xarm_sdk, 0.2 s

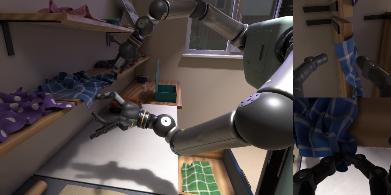R 723 78 1126, 57 9 -82, 15 -99 0, 0, tips 0 -8 144, 23 77 145, 0 9 147, -23 87 141. L 703 286 1047, 98 2 21, -21 -14 97, 44, tips 0 32 145, 23 -103 129, 0 -30 146, -23 -103 129. Base. Camera 445 796 1268, 16 -93 -32, -98 -18 2
right.set_servo_cartesian([722.5, 78.2, 1126.4, 179.8, -34.9, 9.0])
right.set_gripper_position(0)
right.move_thumb(0.0, -8.5, 143.8)
right.move_index(23.0, 77.3, 144.9)
right.move_middle(0.0, 8.8, 146.6)
right.move_ring(-23.0, 86.8, 141.5)
left.set_servo_cartesian([702.7, 286.2, 1047.2, 77.5, -7.6, 92.8])
left.set_gripper_position(299)
left.move_thumb(0.0, 31.9, 144.9)
left.move_index(23.0, -103.0, 128.8)
left.move_middle(0.0, -30.1, 146.3)
left.move_ring(-23.0, -103.0, 128.7)
base.move(0.0, 0.0, 0.0)

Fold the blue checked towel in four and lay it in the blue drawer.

right.set_servo_cartesian([722.1, 78.4, 1126.6, 179.8, -34.9, 9.0])
right.move_thumb(0.0, 5.7, 136.7)
right.move_index(23.0, 77.4, 144.8)
right.move_middle(0.0, -15.2, 133.4)
right.move_ring(-23.0, 89.0, 140.0)
left.set_servo_cartesian([716.1, 285.4, 1048.1, 77.7, -7.6, 92.8])
left.set_gripper_position(301)
left.move_thumb(0.0, 31.7, 144.9)
left.move_index(23.0, -102.1, 129.3)
left.move_ring(-23.0, -102.2, 129.5)
